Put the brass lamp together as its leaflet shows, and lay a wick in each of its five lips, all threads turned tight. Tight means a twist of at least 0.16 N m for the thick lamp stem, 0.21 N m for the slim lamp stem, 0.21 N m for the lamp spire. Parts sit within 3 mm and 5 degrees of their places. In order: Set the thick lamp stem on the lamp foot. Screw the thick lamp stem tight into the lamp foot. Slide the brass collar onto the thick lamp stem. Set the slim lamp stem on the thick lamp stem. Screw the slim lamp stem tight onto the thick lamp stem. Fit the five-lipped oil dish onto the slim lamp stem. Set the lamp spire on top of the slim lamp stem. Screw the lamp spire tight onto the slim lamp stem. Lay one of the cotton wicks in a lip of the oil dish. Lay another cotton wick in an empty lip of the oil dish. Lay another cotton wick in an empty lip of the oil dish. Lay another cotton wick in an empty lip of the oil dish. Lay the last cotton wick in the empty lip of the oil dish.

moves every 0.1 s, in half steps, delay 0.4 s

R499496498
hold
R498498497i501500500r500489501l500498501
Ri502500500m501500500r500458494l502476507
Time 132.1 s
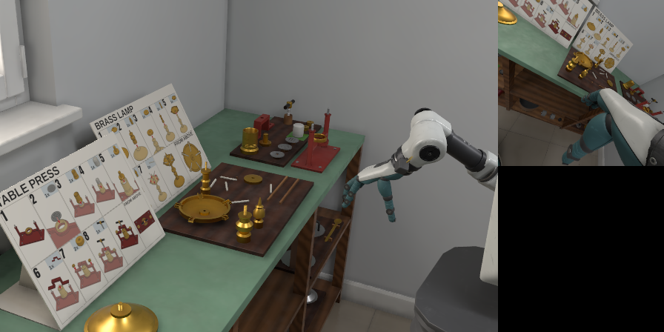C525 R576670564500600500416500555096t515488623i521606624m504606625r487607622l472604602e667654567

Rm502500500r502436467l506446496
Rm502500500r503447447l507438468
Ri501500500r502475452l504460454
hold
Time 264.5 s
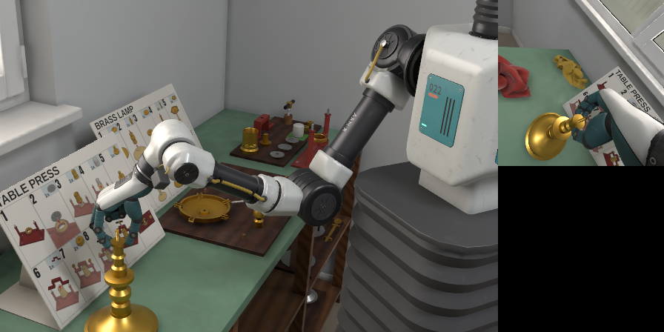C525 R441658498500600499400500491023t515528624i524567625m506566625r490540559l479540553e535641521

R503496496502574499500
R501496497502542499500
R502494499502528499500t503512497m500495499r500501499
R502494499502524499500
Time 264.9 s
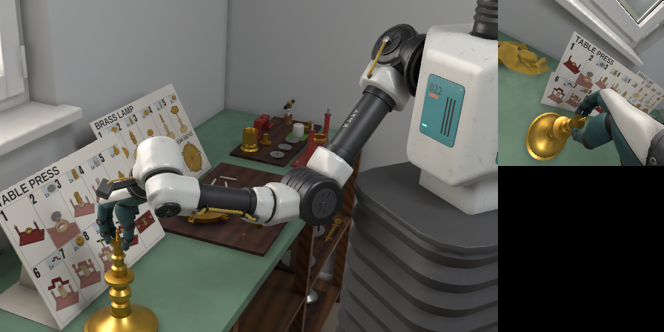C525 R441658497500600499432501573023t515528624i524567625m506566625r491541557l478541552e532634507

R502496499501522497500
R502496499501522497500
R502496499500514500500
hold
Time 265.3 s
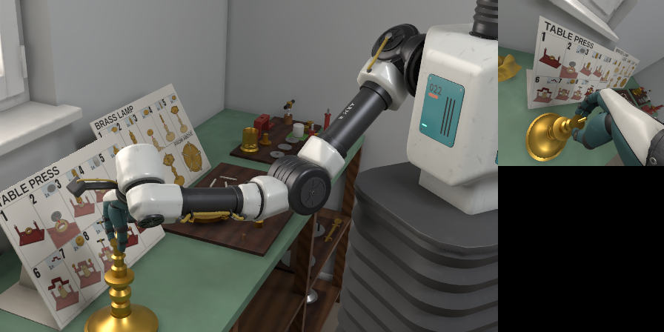C525 R441658497499600500459500591023t514528624i523566625m506566625r490542556l478542551e526626503

hold
R502496499501498497500t503509498i499496499m500496498
R499496498501494497500t501503500i500499500m500499500
R499496498500484500500t500499500i500501500m500501500
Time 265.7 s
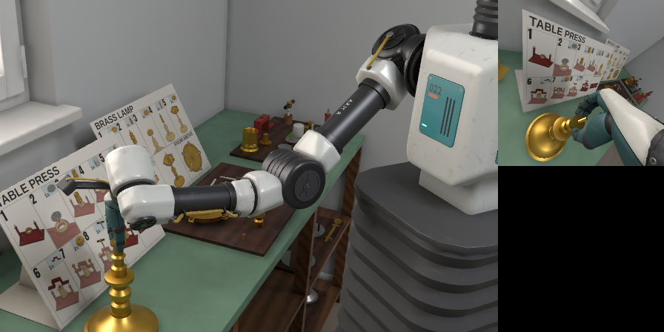C525 R441658497499600500471500596023t514528624i523566625m506566625r490542556l478542551e523622502

R502496499500470500500t500497500i500503500m500503500
R503496498500450500500
R505496497500430500500i500501500
R506498499500412500500i500499500
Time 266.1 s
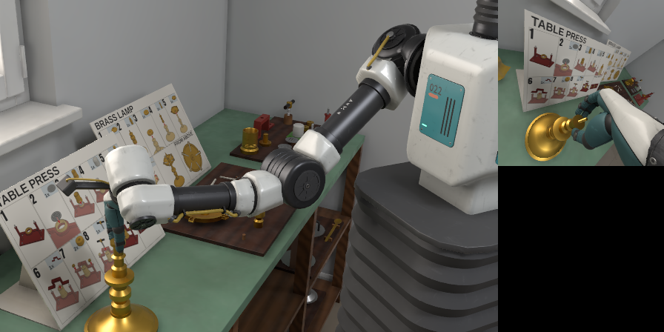C525 R440658497500600500468500595025t514527624i523567625m506566625r490542556l478542551e522622502

R506498499500398500500i500499500m500501500r500498502l500499501
R505496502500392500500t501499500r500498503
R505496502500390500500i500501500r500499506l501498505
R503496501500390500500r500500505
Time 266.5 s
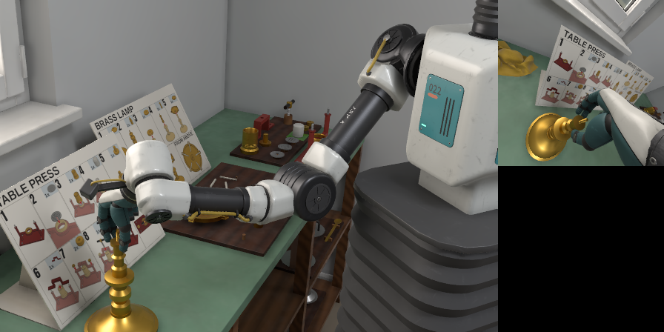C525 R440658497500600500439500579030t514525624i523569625m506569625r490542556l478542551e529630505

R502496499500390500500
R503496501500390500500r500500502l500500502
R503496501500390500500r500500502l500500502
R503496501499390498500r500500502
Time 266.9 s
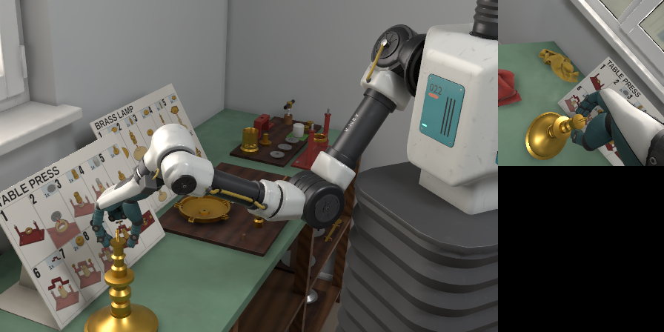C525 R441658497501600500400501502031t515524624i523569625m506570625r490541560l478540554e536640516

R503496501499388498500r500500502l500500502
R501496502499390498500r500500502
R500496500499394498500
R502494499497408499500i500501500l501500501
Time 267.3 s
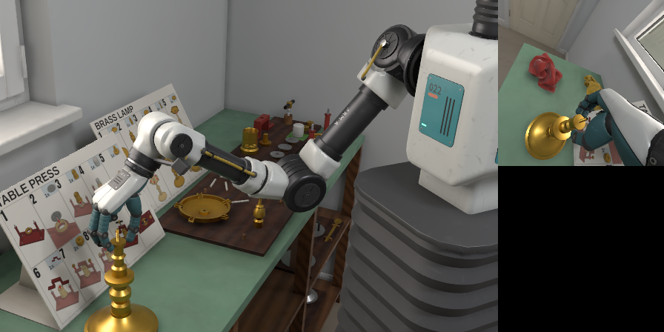C525 R441658498500600501430501428031t515524624i523569625m506570625r490541564l478540557e529640533

R502494499497424499500
R504494500499456498500
R504494500500484500500
hold
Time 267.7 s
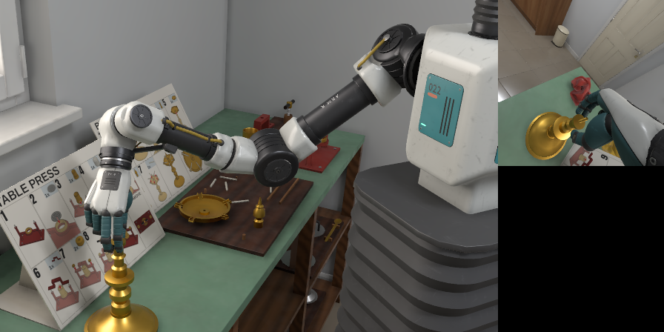C525 R441658498500600501502501400031t515524624i523569625m506570625r490541566l478540559e515628537

hold
hold
hold
R503496496500504500500t500505500i500497500m500496500
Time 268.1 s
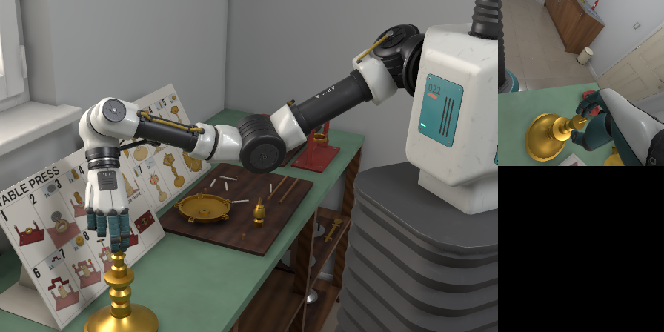C525 R441658498500600499530500404031t515524624i523570625m506570625r490541566l479540559e508618532

R503496498500510500500
R504498500502522499500m500496500
R504498500500534500500t500499500i500497501
R504498500501552502500m501500500
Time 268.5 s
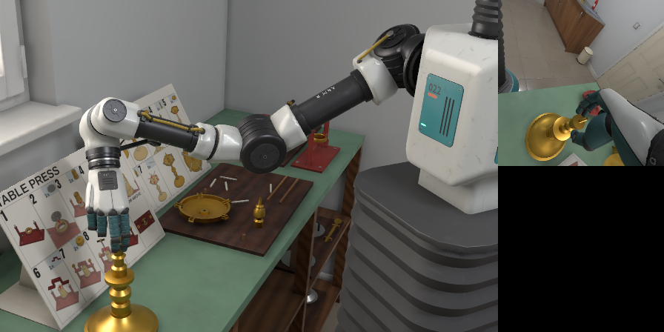C525 R441658498500600500529500404031t515524624i523570625m506570625r490541566l479540559e508618532

R503496501501568502500i500496500
R503496501500586500500t501506499i500499499m500498499
R504498500500602500500t501511498i500497499m499495499r500500497l500500498
R503498498500608500500t502514497i499495498m499493498
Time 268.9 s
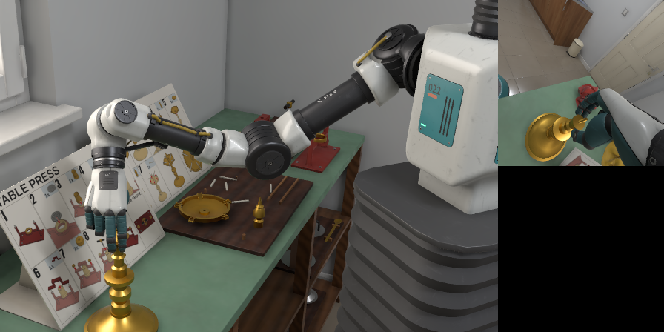C525 R441658498500600500509500400026t514526625i523567625m506567625r490541566l479540559e510622535

R503496498500610500500i499494498r500500497l500500497
R503498496500610500500i499493498m500492497r500500497
R503498496501608502500r500500497l501500498
R503496498503610501500t501512497l501501498
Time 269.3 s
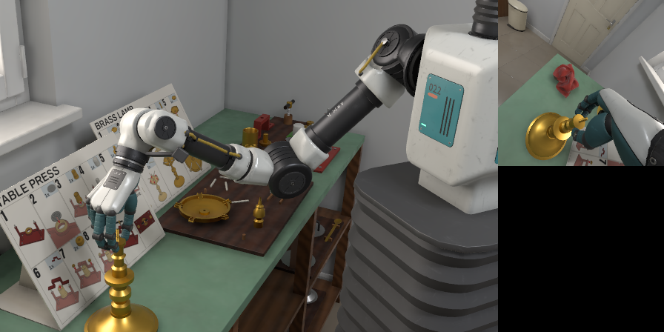C525 R441658498500600500446500416024t514528624i524567625m506567625r490541565l479540558e522635538

R503498498502608499500m500493498r500500497l501501498
R503498496502610499500
R503496496502608499500r500501497l500500498
R503496498502608499500
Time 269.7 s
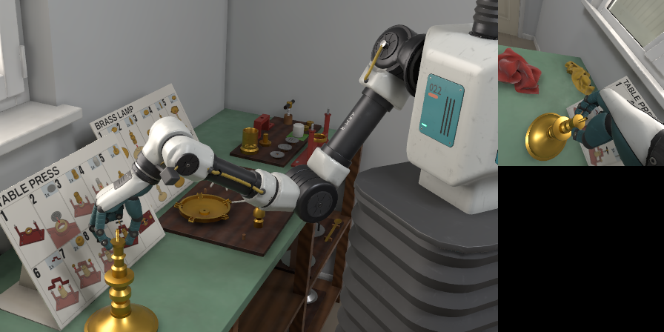C525 R441658498500600499402500481023t515528624i524566625m506566625r490541561l479540556e534642525

R502498499502608499500r500501498l499500498
R502496499503594501500
R503496498501574502500r499501498l500501499
R504496500500542500500
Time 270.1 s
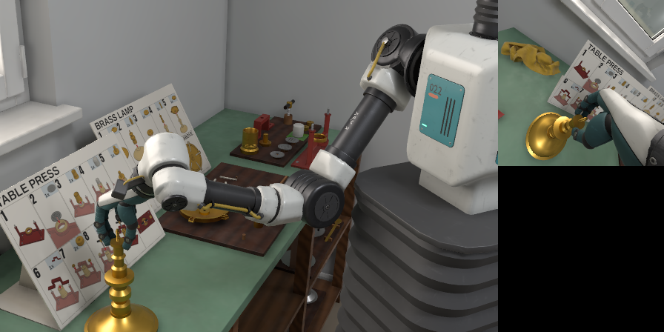C525 R441658497500600499419501558023t514528624i524566625m506567625r490541558l479541553e534636510

R504496500500516500500t501510498i499495499m500494498r499501499l500501499
Rt501508498i499496499m500495498
hold
Rt501506498i499497499m500496498
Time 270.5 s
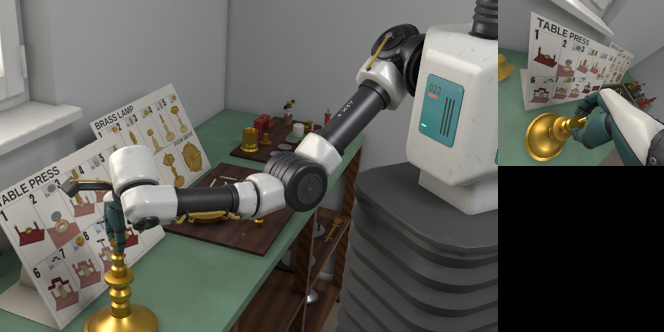C525 R441658497500600500468500595023t514528624i524566625m506566625r490542556l478541552e524624502

R503496501500498500500t500502500i500499500m500499500
R503496501500494500500t500499500i500501500m500501500
R503496501500482500500t500497500i500503500m500503500
R503496501500470500500t500497500i500504500m500504500
